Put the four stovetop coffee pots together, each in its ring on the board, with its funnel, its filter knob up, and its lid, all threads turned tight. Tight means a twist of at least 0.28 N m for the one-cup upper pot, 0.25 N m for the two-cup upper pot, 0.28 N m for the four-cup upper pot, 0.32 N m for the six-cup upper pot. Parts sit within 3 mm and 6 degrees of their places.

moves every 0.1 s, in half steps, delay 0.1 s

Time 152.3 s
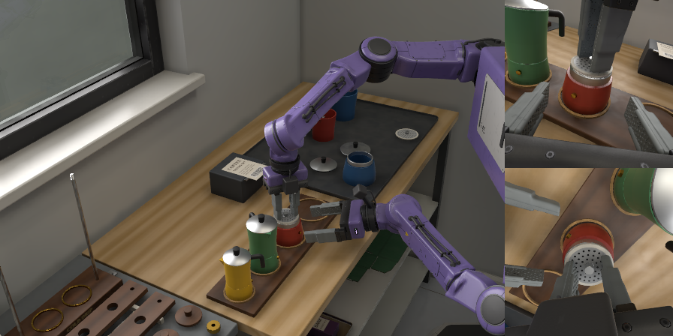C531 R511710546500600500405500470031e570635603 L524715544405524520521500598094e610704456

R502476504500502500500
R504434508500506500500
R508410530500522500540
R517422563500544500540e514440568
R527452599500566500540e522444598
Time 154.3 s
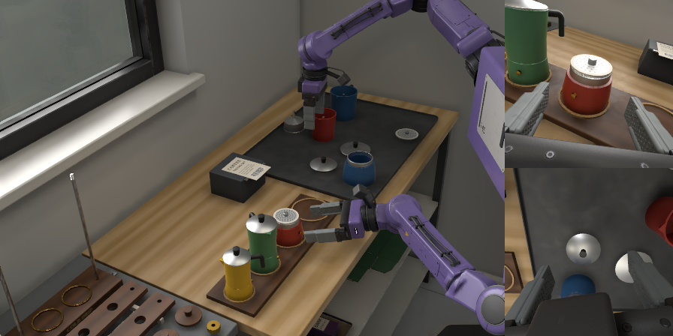C531 R537695642499600499542501591094e613612665 L524715544405524521521500598094e610704456

R539532644501598498500e548522529
R539536641501598498500e540522523
R532532615501580498500e529518515
R519518567503546499500
hold
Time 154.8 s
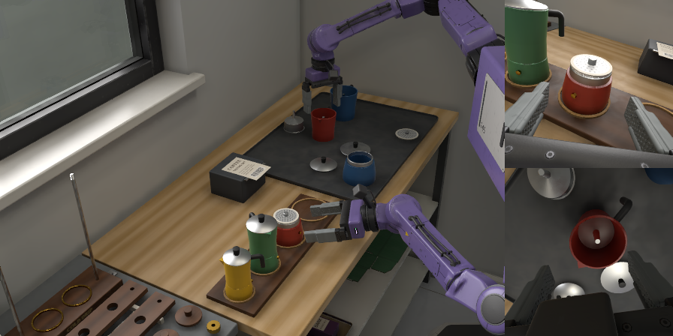C531 R546702675500600499594501533094e625618671 L524715544405524521521500598094e610704456

hold
hold
hold
R502520501
R500538500
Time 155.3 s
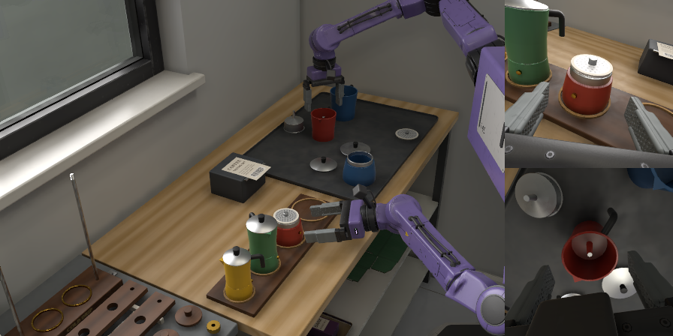C531 R546702677500600500595500530094e625617671 L524715544405524520521500598094e610704456

R500552500
R500550500
R502536501
R500520500
hold
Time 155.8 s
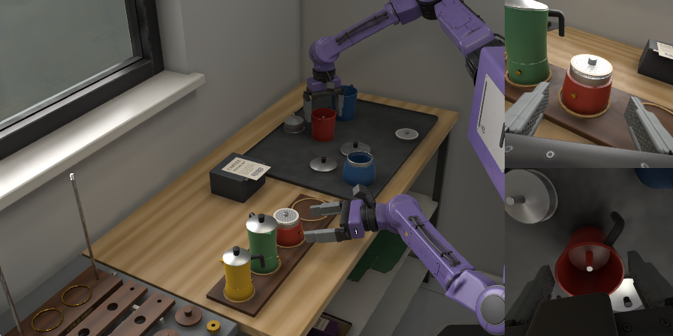C531 R546712677500600500595500530094e621620671 L524715544405524520521500598094e610704456

R501502498500500500460
R500498500500500500460e505506503
R500500500500500500460
R500500500500500500490
R500498500500500500490
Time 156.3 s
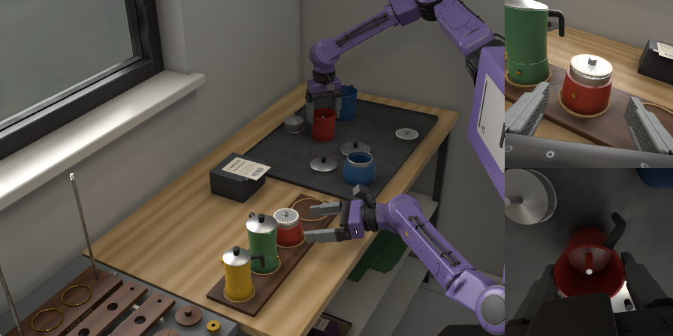C531 R546713677500600500595500530079e622621672 L524715544405524520521500598094e610704456

R499486497500496500490
R497472491500490500500
R493462471500470500500
R488460450500450500500
R483464430500428500500e493494495
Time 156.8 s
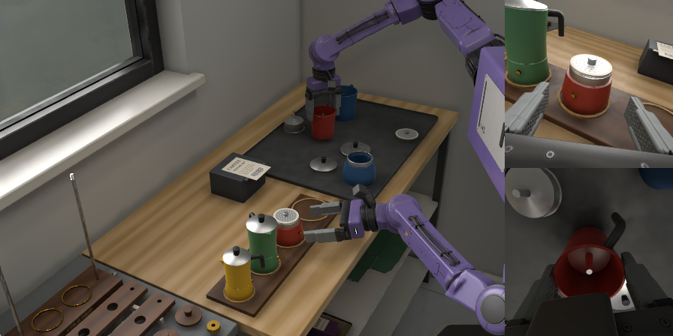C531 R546708674500600500591500541079e622619671 L524715544405524520521500598094e610704456

R478466419500414500500e485496494
R478468412498406499500e477496491
R477468411500404500500e473488486
R476470408500404500500e470490484
R475468410500404500500
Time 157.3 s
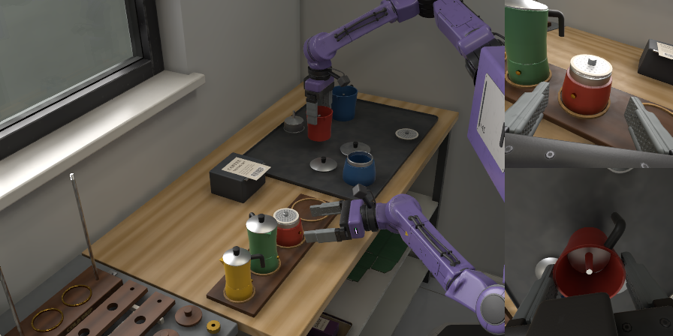C531 R541701655500600500542500591079e617617669 L524715544405524520521500598094e610704456

R477468411498404499500
R477468411500404500500
R477470411499404502500e463492477
R477472411499404502500e459494474
R477474411500406500500e458498473
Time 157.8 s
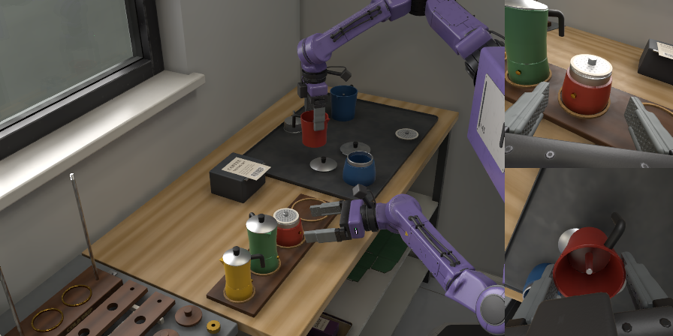C531 R535694634500600500465500594079e608614663 L524715544405524520521500598094e610704456

R477474411500406500500
R477476411500404500500
R477478411499404502500
R478482409497404501500e453504463
R477484411500404500500e452508460
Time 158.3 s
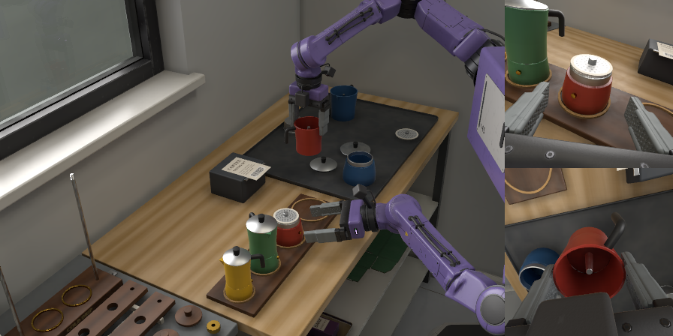C531 R530689615500600501413500549079e599613656 L524715544405524520521500598094e610704456

R477486411500404500500e452512457
R475488410499404502500e453512453
R477490411499406502500e454514451
R477492411499404502500e455518449
R477494411500404500500e454526447
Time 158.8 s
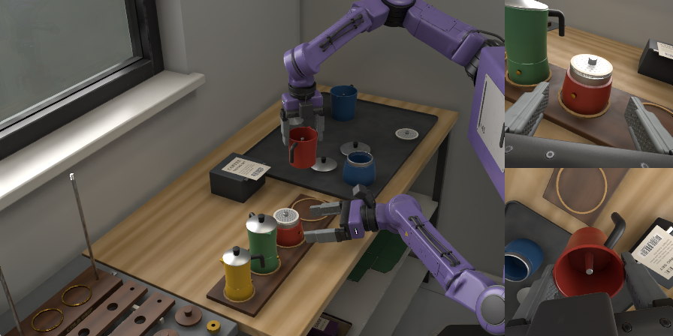C531 R524687594500600500404500473079e588616646 L524715544405524520521500598094e610704456

R477496411500404500500
R477498411499406502500
R477500411499404502500
R477502411499404502500
R477502411499404502500e465536427
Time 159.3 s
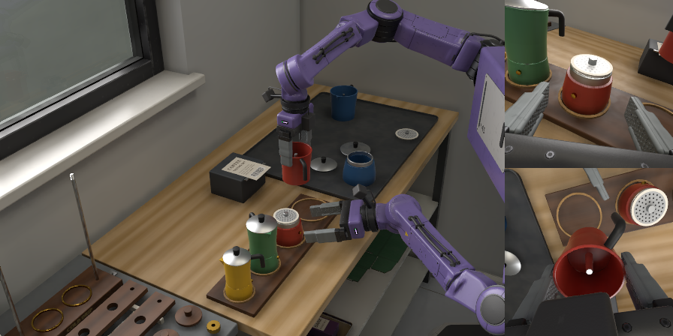C531 R518686573500600500450500413079e578621631 L524715544405524520521500598094e610704456

R477502411499406502500e469538422
R475504412499406502500e474540419
R476512418499410502500e481536419
R480518428499420502500e486538425
R487514452500448500500
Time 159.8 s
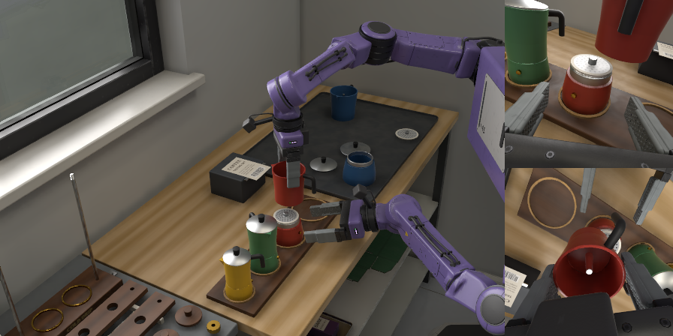C531 R512688551500600500531500405079e570632609 L524715544405524520521500598094e610704456

hold
R498498499501496503500
hold
R501498503
R500500500500500500500 L496500499
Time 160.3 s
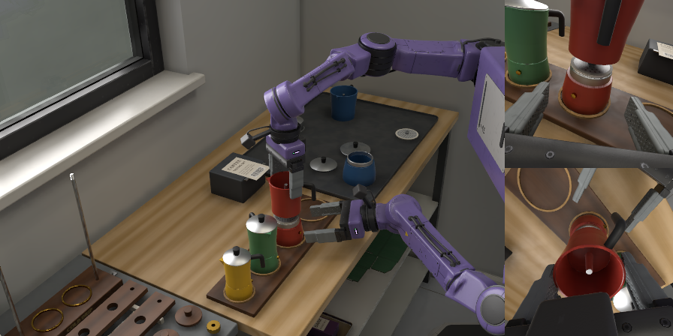C531 R511690546500600500546500411079e570633607 L524715544405524520521500598094e610704456

R500514500 L473506503
R500530500 L449514511
R499538502 L431518515
R499534502 L431518515e469496534
R500522500 L450512509501500498500
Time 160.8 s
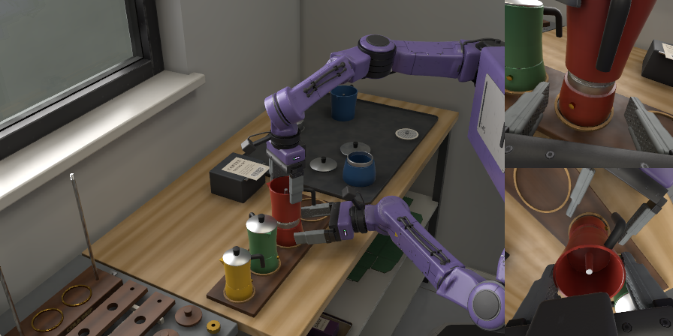C531 R511695546500600500546500411079e570636606 L515718546405524520521500598094e604703461

R502514501 L475508505
L492502502
L499500502500500500460
L499500502500500500460
L500500500500500500460
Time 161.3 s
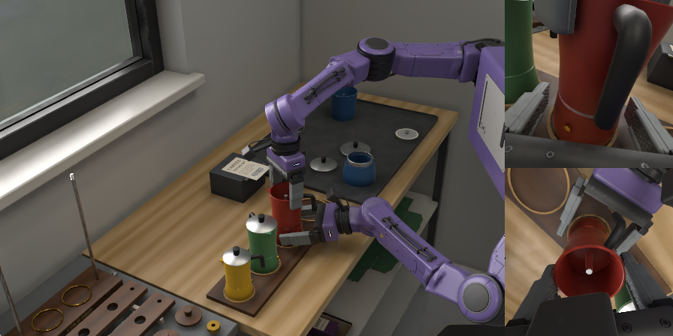C531 R511698547499600500546500411079e570637607 L510719547405524520521500598093e603703463

L500500500500500500490
R500502500500508500500 L500500500500500500490
R500502500500546500500 L500500500500500500490
R500502500500592500500e501486496
R500502500500622500500
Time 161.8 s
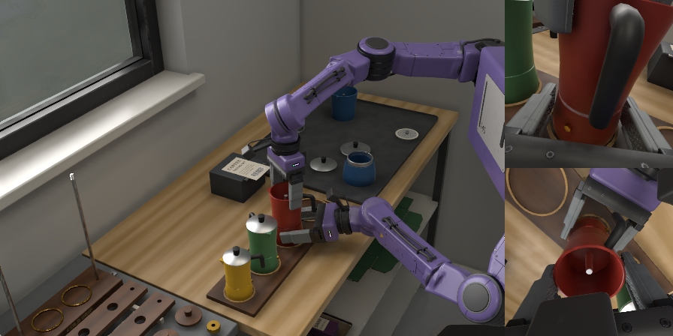C531 R511698547499600500538500407079e570636607 L510719547405524520521500598079e603703463

R500502500500630500500
R500502500500630500500e502476489
R500502500500632500500
R500502500500632500500
R498502499500632500500e505478486
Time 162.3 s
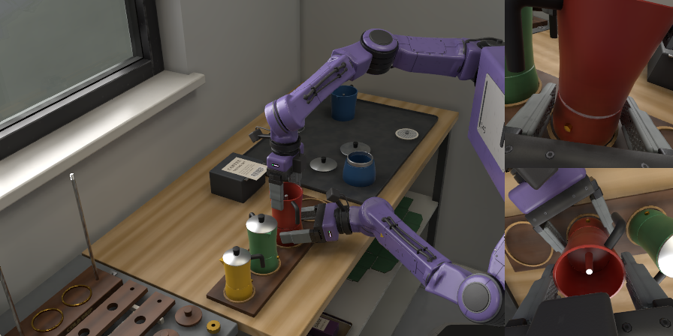C531 R511698547500600500432500426079e571629604 L510719547405524520521500598079e603703463

R498502499500630500500
R498502499500630500500
R498502499500632500500e506478485
R498502499500632500500
R498502499500632500500
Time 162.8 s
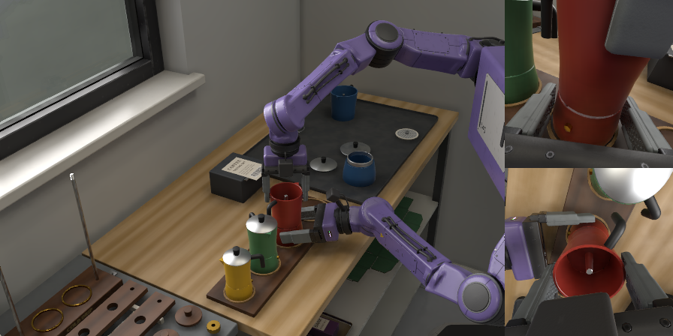C531 R511698546500600500401500513079e572625601 L510719547405524520521500598079e603703463

R498502499502630501500
R498502499502630501500e509480480
R498502499502632501500
R500502500500632500500
R500502500500632500500
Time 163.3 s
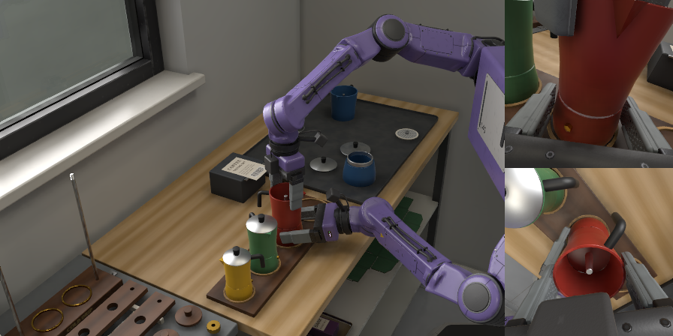C531 R511698546501600500463500593079e574619597 L510719547405524520521499598079e603703463

R498502499502630501500e510484478
R498502499502630501500
R499502502500630500500
R499502502500632500500
R499502502502632501500
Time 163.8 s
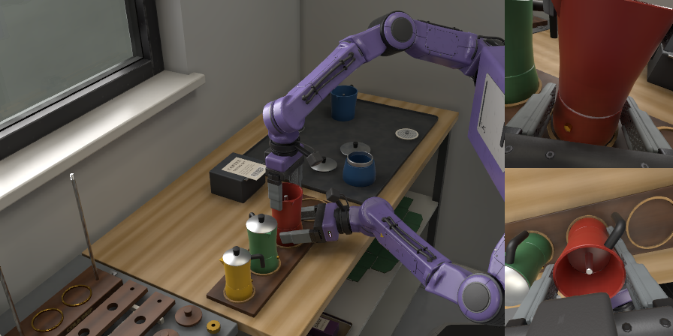C531 R511698546500600499571500570079e577614590 L510719547405524520521500598079e603703463

R499502502502632501500e512490472
R499502502502630501500
R499502502500622500500
R499502502500584500500
R500502500500540500515
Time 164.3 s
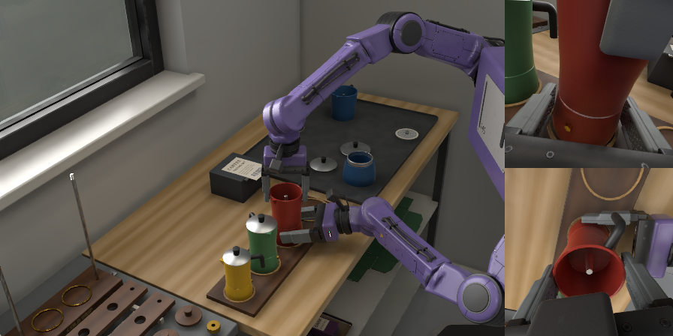C531 R511698547500600499597500476079e580612584 L510719547405524520521500598079e603703463

hold
hold
R500500500
R500498500
R500486500
R500470500
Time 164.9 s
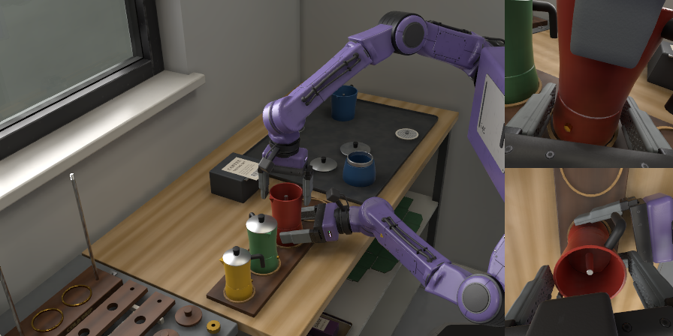C531 R511698547500600500594500467094e580612584 L510719547405524520521500598079e603703463

R500460500
R500460500500492500500
R500474500500456500500
R500488500500414500500
R500498500500386500500e485508529
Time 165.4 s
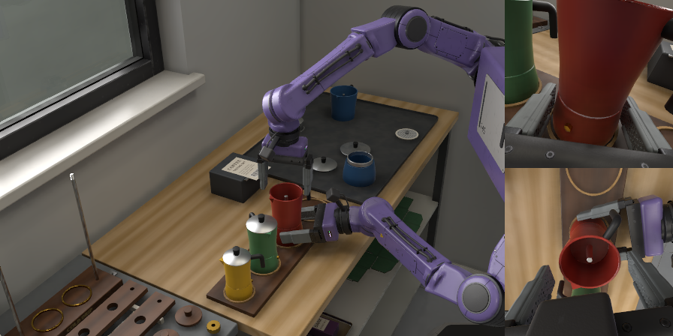C531 R511691546500600500598500482094e581609585 L510719547405524520521500598079e603703463

R500500500500378500500
R500500500500378500500
R500502500500378500500
R500500500500378500500e486516527
R502500501500378500500
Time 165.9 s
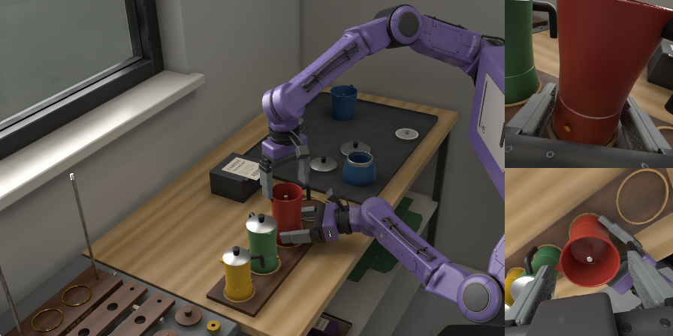C531 R511691546500600500576500565094e578611590 L510719547405524520521500598079e603703463

R502500501500378500500
R502500501500376500500
R500500500500376500500e489522524
R500500500500378500500
R500500500500378500500
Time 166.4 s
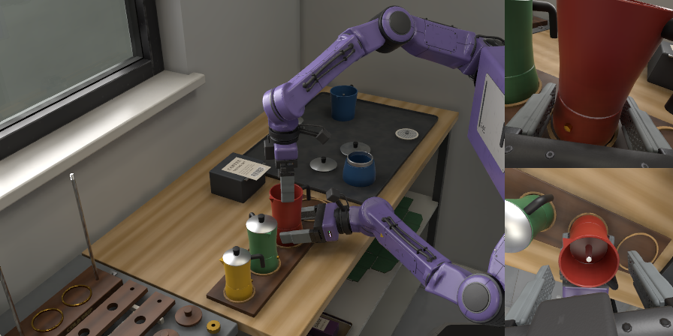C531 R511691547500600500487500599094e575615596 L510719547405524520521500598079e603703463

R500500500500378500500e489522519
R500500500500378500500
R500500500500378500500
R500500500500378500500e491526516
R500500500500378500500
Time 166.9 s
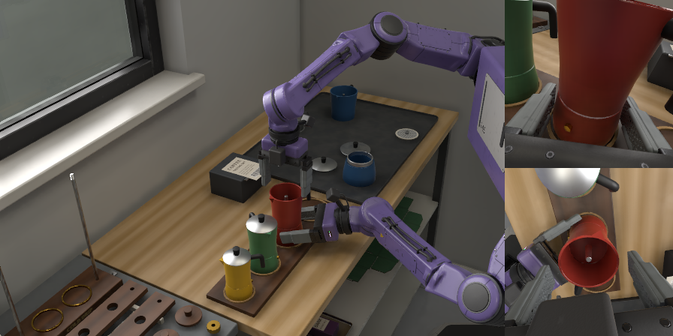C531 R511691547500600500410500543094e573620601 L510719547405524520521500598079e603703463

R500500500500378500500
R500500500499376502500e493522514
R500500500500376500500
R500500500500378500500e494530513
R500500500500378500500
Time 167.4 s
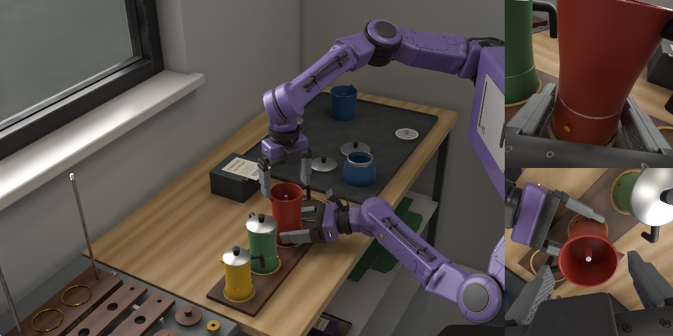C531 R511691547500600500421500439094e571627604 L510719547405524520521500598079e603703463

R500500500500384500500
R500500500500422500500
R500500500499464502500
hold
hold
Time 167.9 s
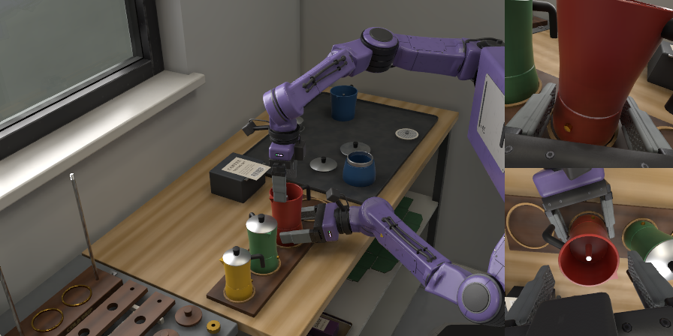C531 R511691547500600500473500404094e571630606 L510719547405524520521500598079e603703463

hold
R500524500
R500546500
R501546498e496528499
R500526500
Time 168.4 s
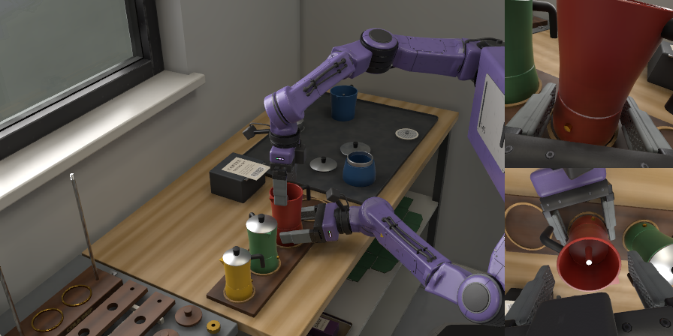C531 R511696547500600500473500404094e570633606 L510719547405524520521500598079e603703463

hold
R500502500500500500460
R500500500500500500460
R500500500500500500460
R500500500500500500490
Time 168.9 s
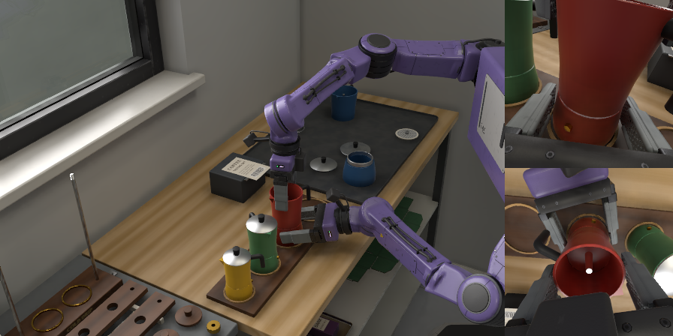C531 R511698547500600500473500404079e570634606 L510719547405524520521500598079e603703463

R500500500500506500490
R500500500500542500490
R500500500500584500500
R500500500500612500500e501476488
R500500500500620500500
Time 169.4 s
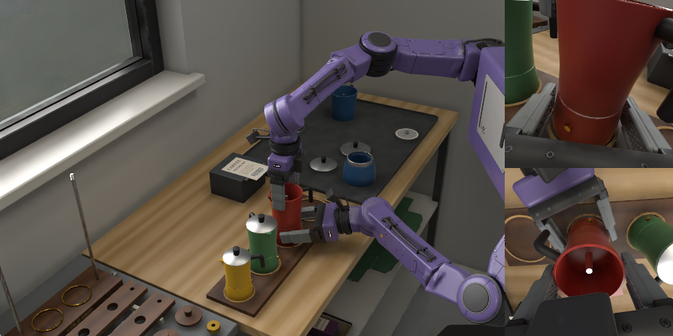C531 R511698547500600500442500418079e570631605 L510719547405524520521500598079e603703463

R500500500500620500500e502480489
R500500500500620500500
R500500500500620500500
R500500500500620500500e505478486
R498500499501620498500
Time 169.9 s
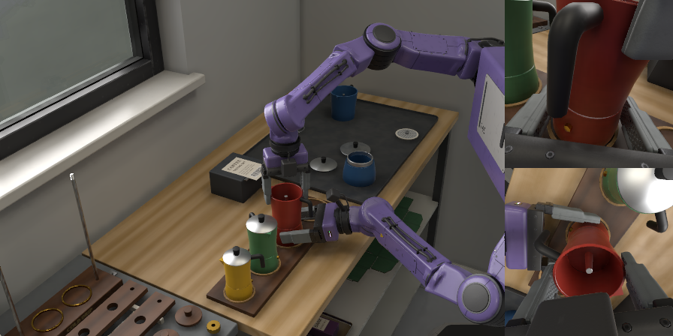C531 R511698547500600500400500492079e571626603 L510719547405524520521500598079e603703463

R498500499501620498500
R500500500500620500500e506478485
R501502498502620501500
R500502500500620500500
R500502500500620500500e508482481
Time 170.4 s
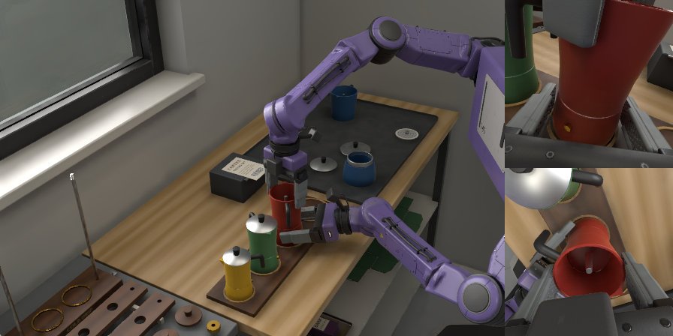C531 R511698547500600500445500584079e573620598 L510719547405524520521499598079e603703463

R500502500500620500500
R498500499500620500500
R498500499500620500500
R498500499500616500500e508486481
R498500499499602502500
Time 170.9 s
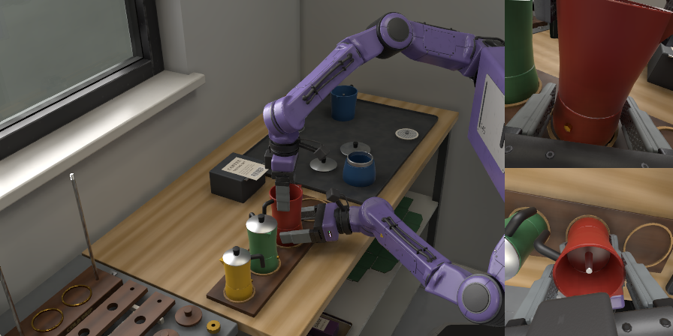C531 R511698546501600500538500592079e575616593 L510719547405524520521500598079e603703463

R499500502499586502500
R499500502500576500500
R497500501500574500500
R499500502502574501500
R499500502502570501500
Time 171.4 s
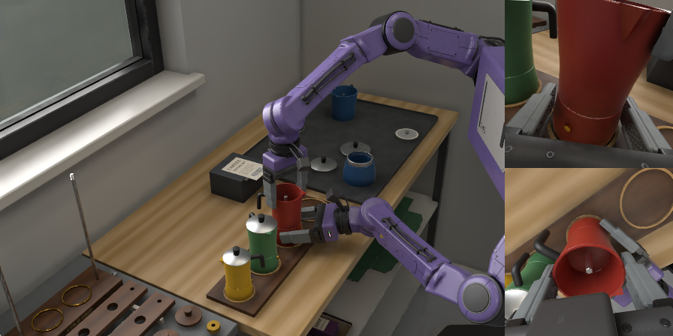C531 R511698546501600500587500549079e577614589 L509719547405524521522500598079e603702462

R500500500500548500500
R500500500500524500500
hold
hold
hold
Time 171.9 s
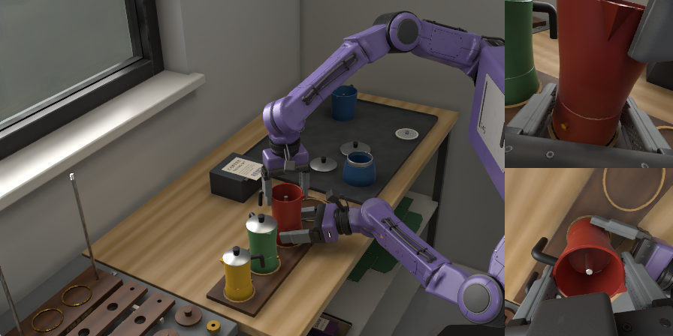C531 R511698546500600500597500525078e578613588 L509719547405524522522500598078e603702462

R500500500500504500516 L501502503500498500516
hold
hold
hold
R502482501 L525492493497498501500
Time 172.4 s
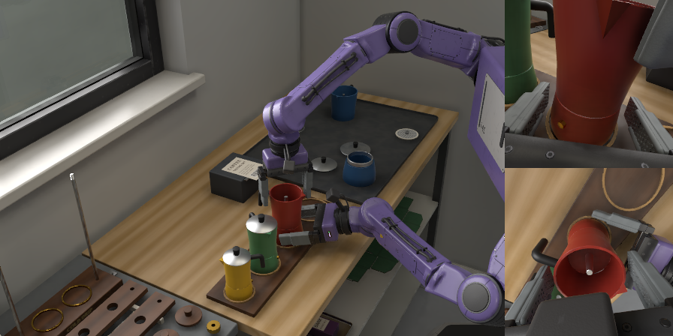C531 R511698547500600500597500524094e578613588 L509719547405524521522500598094e603703463

R502450504e508476513 L569480482494500501500
R510430521e515456527 L593470472484504506500
R520438548 L585464464464510514500
R530462579500498500500 L555462463438518523500e513478439
R537486608 L523464463416524530500e496466439
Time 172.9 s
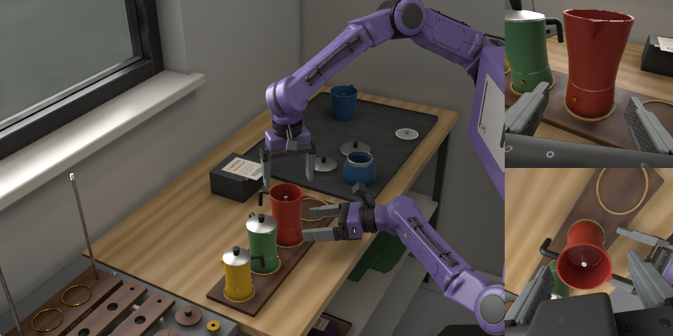C531 R513687552500600500597500524094e580606592 L525714542405522521525516596094e608702454

R541504623500496500460 L505464462403526535500e488456440
R545518628501496498460 L500462458397524540500e485450441
R547530625501496498460 L501462457397522543500e488448443
R547540622501498498482 L501462457397520543500e491448445
R545544621501498498500 L500462458397516543500e494448449
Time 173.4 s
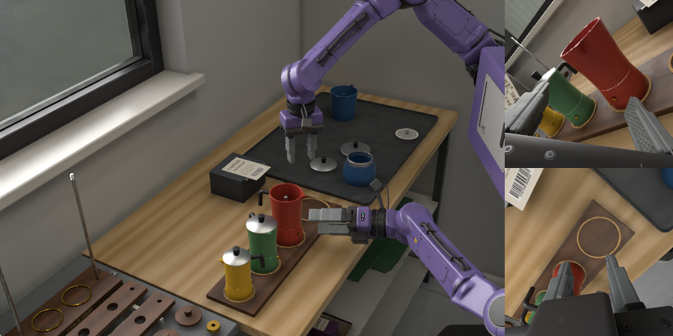C531 R524691582499600500596501526035e589593615 L526704531404511527521589541094e606690437

R545546621499498497500 L500462458397514543500e499448453
R545546621 L500462458399512544500e505450455
R545546621500496500500 L502462458399510544500e508450457
R545548618 L502462458398506546500e510452461
R544552616 L502464458398504549500e513452463
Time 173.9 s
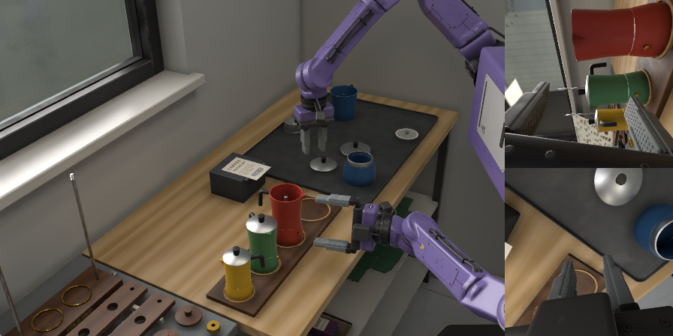C531 R534701608500600499596500528035e594593629 L527696522405501531491594468094e607680429

R540560611501498498500 L500464458400502550500e517454465
R536572603 L501464460400500550500e520458468
R530564576501498498500 L501462460400498550500
R516538543502498501500 L501464457400496553500
L501470464422496543500
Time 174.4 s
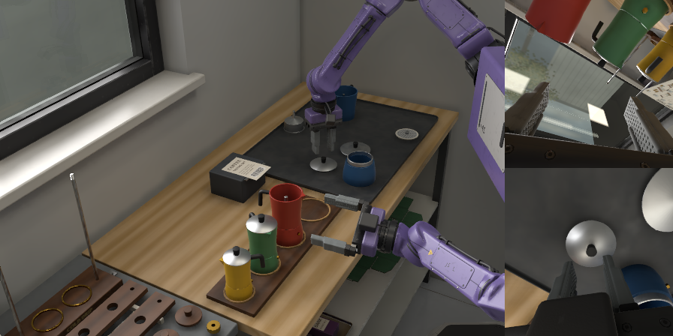C531 R542716631500600499595500530035e598599644 L527687512407489536462522410094e612667419

L500482478456496525500
hold
hold
hold
hold
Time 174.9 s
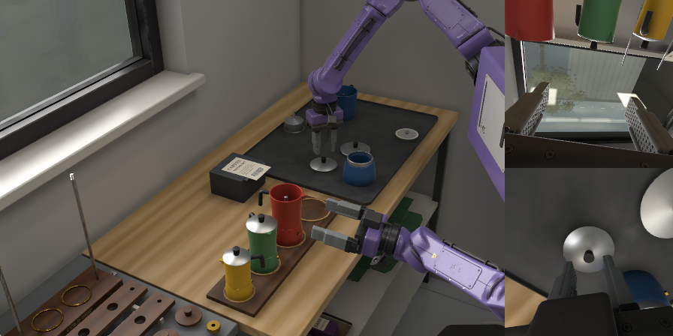C531 R542716631500600500595500530035e598599644 L527685509408486537462500407094e613665418

L501500498
hold
R499498497 L501500498
hold
hold
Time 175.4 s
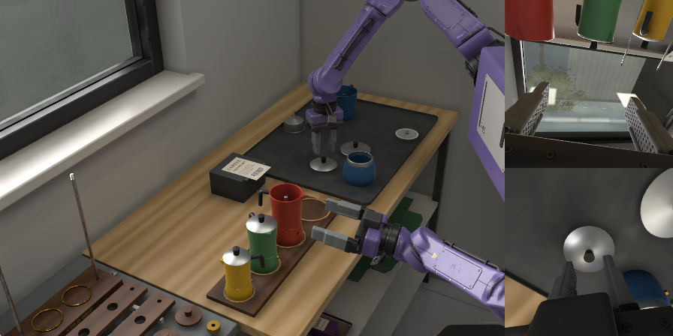C531 R542715631500600500595500530035e598599643 L527685509408486537462500407094e613665418

hold
R500516500
R499530502
R499540502
R499538502e482524502
R502528501
